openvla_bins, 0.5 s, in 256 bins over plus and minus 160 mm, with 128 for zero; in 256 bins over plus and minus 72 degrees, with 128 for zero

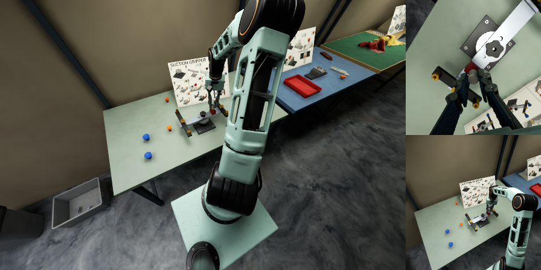R 63 -185 817, 1 57 82, -99 -10 8, 21. Base. Head -27 55. Camera 719, 0 -57 -82

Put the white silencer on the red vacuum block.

128 132 135 128 128 128 0 128 128 128 128 128
